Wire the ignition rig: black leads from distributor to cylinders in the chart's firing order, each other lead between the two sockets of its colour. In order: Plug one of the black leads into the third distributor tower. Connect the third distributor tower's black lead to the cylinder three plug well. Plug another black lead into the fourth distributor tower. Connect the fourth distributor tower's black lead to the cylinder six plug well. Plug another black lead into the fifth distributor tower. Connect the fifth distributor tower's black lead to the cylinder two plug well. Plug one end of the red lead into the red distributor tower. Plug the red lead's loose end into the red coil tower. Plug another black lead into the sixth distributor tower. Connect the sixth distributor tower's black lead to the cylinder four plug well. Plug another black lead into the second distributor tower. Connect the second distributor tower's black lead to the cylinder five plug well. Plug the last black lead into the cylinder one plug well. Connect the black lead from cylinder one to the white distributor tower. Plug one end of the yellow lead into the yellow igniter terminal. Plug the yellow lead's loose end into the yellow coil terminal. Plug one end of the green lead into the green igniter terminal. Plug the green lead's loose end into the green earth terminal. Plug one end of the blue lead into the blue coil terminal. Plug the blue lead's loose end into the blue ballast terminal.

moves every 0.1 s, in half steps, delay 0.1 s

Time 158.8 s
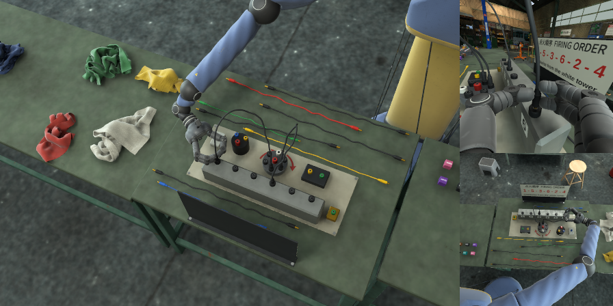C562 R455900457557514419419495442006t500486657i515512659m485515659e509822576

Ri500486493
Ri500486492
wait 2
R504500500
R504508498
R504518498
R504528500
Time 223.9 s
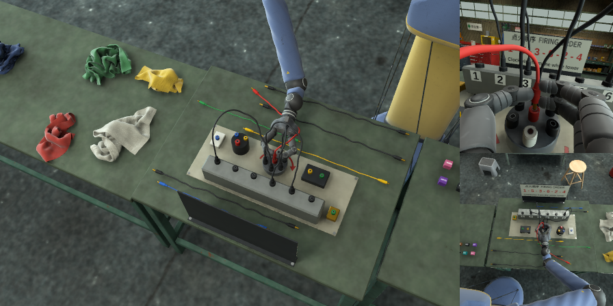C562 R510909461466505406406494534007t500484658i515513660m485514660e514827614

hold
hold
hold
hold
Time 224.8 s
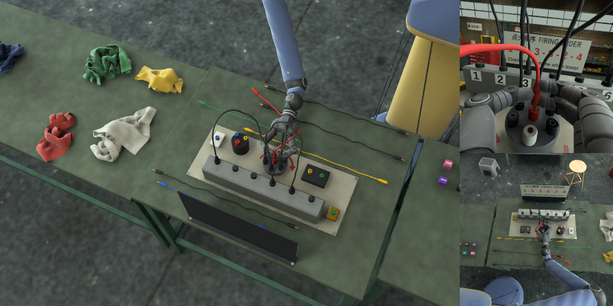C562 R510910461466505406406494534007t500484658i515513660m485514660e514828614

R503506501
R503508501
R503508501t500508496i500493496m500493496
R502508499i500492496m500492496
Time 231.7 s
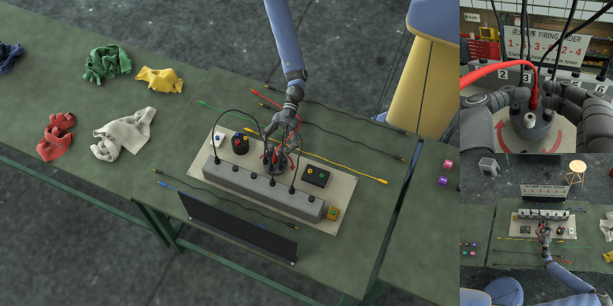C562 R511907469466514407406494534018t500479659i515519660m485519660e513818623

R486456530505500517500
R490454524508500525500e493464518
R493458518509500531500e493468514
R494460511510498533500
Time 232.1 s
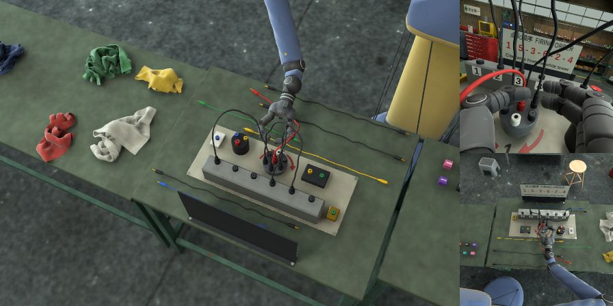C562 R508898474464513408408479533018t500479659i515519660m485519660e511810627

R496464510511500532500
R498466510511500532500
R499466509510500533500
R499464509510500533500
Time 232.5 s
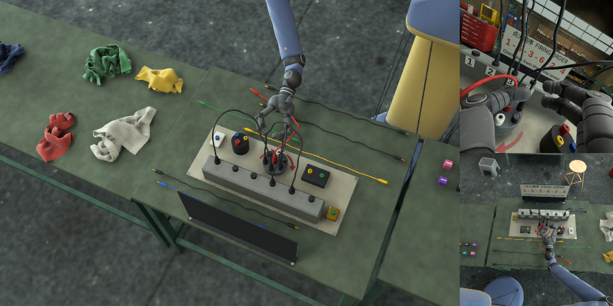C562 R506891477461512409416454530018t500479659i515519660m485519660e511806630

R499464509511500532500
R500460511511500532500
R501454513511500532500
R503446516511500532500
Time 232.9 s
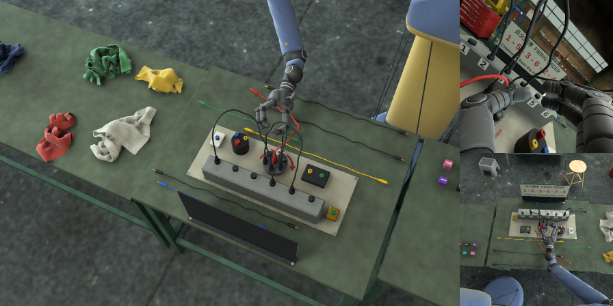C562 R505883479458510410430433525018t500479659i515519660m485519660e511802633

R504438520510500528500
R507436521509500520500
R510440519505500511500
R509450516501500506500
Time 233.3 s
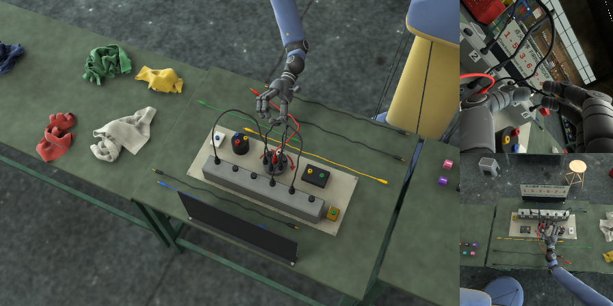C562 R506870483456509411444419519018t500479659i515519660m485519660e511793639

R507464512500500504500
R505480507
hold
hold
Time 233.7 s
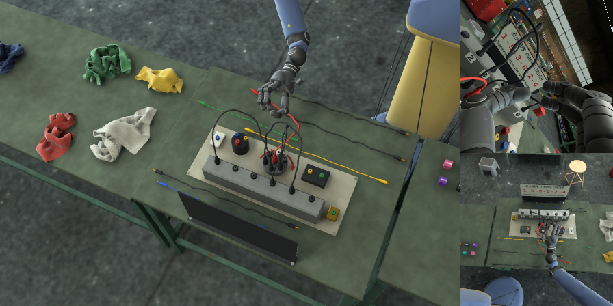C562 R507864485456508411446418519018t500479659i515519660m485519660e512790641

hold
R508472508502500499500
R510448519506500499500
R513442540514500498500
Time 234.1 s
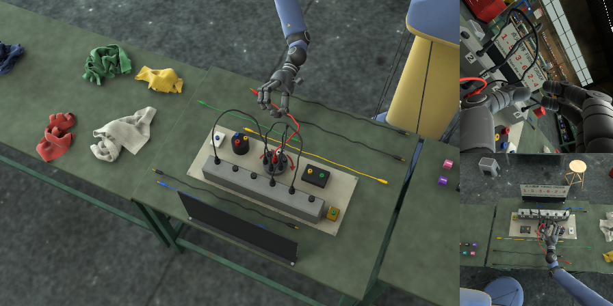C562 R507861486456510411446418518018t500479659i515519660m485519660e512784645

R510454559523500499500
R500498576535496500500
R488548585543494499500e539408566
R482574586547494498500
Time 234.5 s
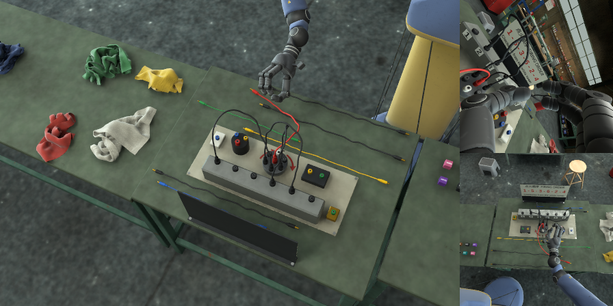C562 R507858500457528414445416500018t500479659i515519660m485520660e519764658

R482580581548494495500
R483580579551494492500
R484578576552494489500
R486576573551494487500
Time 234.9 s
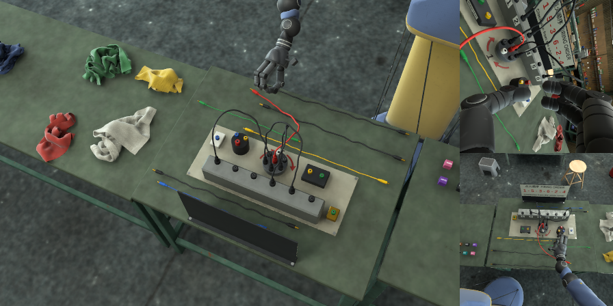C562 R503877518462558428443424469018t500479659i515519660m485520660e524753664

R485572572552494484500
R483570568552494484500
R482570566552494484500
R483572563551494483500
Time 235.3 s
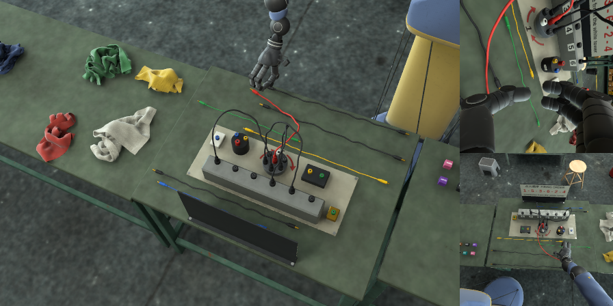C562 R499894535472584454438447442018t500479659i515519660m485520660e522754662

R485576561550494481500
R486582560550494481500
R488584555547496482500
R492584538534496488500
